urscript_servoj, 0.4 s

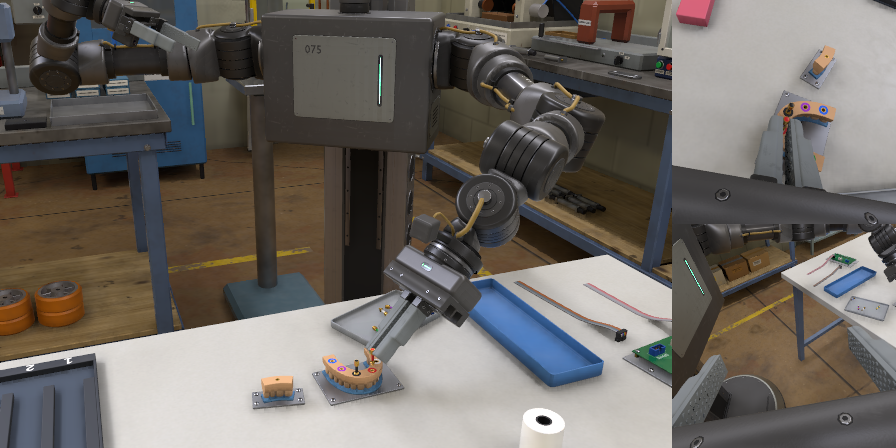R joints 76 63 -26 122 -65 51 -97, 379 -227 340, -8 90 -42, 99 13 10, 110. L joints 80 30 -70 52 -53 4 63, 795 236 54, 54 -49 -68, -68 -73 -1, 5. Torso joints 602. Camera 1464 377 480, -89 -26 -37, -28 96 0
servoj([1.3344, 1.1079, -0.4603, 2.1306, -1.1412, 0.8932, -1.6888]) # right
rq_move(0) # right
servoj([1.3902, 0.5167, -1.2232, 0.8989, -0.9224, 0.0628, 1.1029]) # left
rq_move(244) # left
set_torso([0.602])

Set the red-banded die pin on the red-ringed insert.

servoj([1.3849, 0.5167, -1.2234, 0.8986, -0.9186, 0.0626, 1.0994]) # left
rq_move(245) # left
